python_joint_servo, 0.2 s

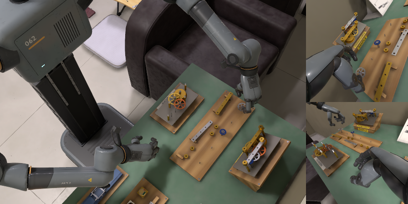R joints 30 46 -63 88 -91 29 -166, 440 20 63, -39 55 -74, 90 41 -16, 30, tips 17 23 123, 26 70 125, 6 70 125, -15 71 121. L joints 34 59 -44 71 92 -43 -29, 633 377 75, -4 -7 -100, -86 52 0, 29, tips 17 -15 108, 27 -77 109, 6 -44 75, -13 -40 66. Torso joints 806. Base. Camera 793 -230 1158, -35 32 -88, 75 66 -7
right.servo_j([0.531, 0.801, -1.095, 1.544, -1.586, 0.509, -2.898])
right.gripper.move(0.030)
right.move_thumb(0.017, 0.023, 0.123)
right.move_index(0.026, 0.070, 0.125)
right.move_middle(0.006, 0.070, 0.125)
right.move_ring(-0.015, 0.071, 0.121)
left.servo_j([0.595, 1.029, -0.763, 1.242, 1.599, -0.754, -0.501])
left.gripper.move(0.029)
left.move_thumb(0.017, -0.015, 0.108)
left.move_index(0.027, -0.077, 0.109)
left.move_middle(0.006, -0.044, 0.075)
left.move_ring(-0.013, -0.040, 0.066)
torso.move(0.806)
base.move(0.000, 0.000, 0.000)

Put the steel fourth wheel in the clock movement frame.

right.servo_j([0.531, 0.801, -1.095, 1.545, -1.586, 0.509, -2.898])
right.move_index(0.026, 0.069, 0.125)
right.move_ring(-0.015, 0.070, 0.121)
left.servo_j([0.604, 0.994, -0.789, 1.192, 1.535, -0.701, -0.428])
left.move_thumb(0.018, -0.015, 0.108)
left.move_index(0.027, -0.078, 0.109)
left.move_ring(-0.013, -0.040, 0.067)
